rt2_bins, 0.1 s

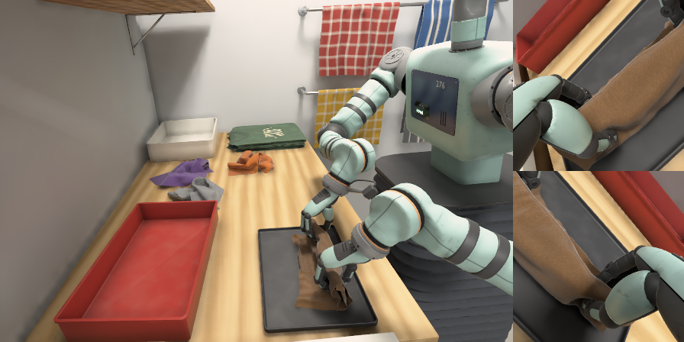R 424 155 812, -9 8 -99, 99 10 -8, 2, tips 13 32 102, 18 47 104, 4 46 104. L 425 297 811, -9 -9 -99, -99 12 8, 11, tips 14 -29 103, 18 -53 104, 3 -52 105. Base. Camera 585 715 1258, -4 -90 -43, -100 6 -5

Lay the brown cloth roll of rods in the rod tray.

0 127 128 127 127 132 128 255 128 128 128 128 128 128 128 128 128 127 128 127 128 132 128 255 128 128 128 128 128 128 128 128 128 128 128 128
